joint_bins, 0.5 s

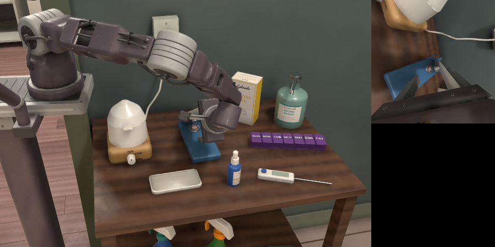R joints 41 83 48 96 -1 39 -26, 462 99 82, -14 81 -57, -10 56 82, 82. Camera 360 -835 698, 5 83 -55, 100 -7 0

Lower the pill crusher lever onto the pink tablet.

131 120 129 135 130 125 129 223
